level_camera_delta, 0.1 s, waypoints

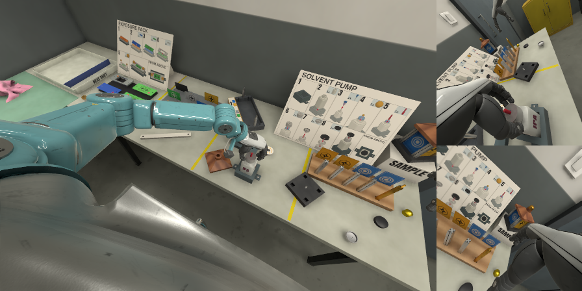R 603 475 187, 0 100 0, 63 0 78, 96, tips 15 -12 123, 21 106 124, 4 106 125. L 122 554 349, 0 100 -1, -99 -1 -15, 43, tips 16 -18 124, 24 -75 125, 7 -76 125. Base. Camera 678, 0 81 59, 100 0 0

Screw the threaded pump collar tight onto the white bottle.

R500501500500500500500 L501500501501451500501t500500500i500500500m500500500 B500500500
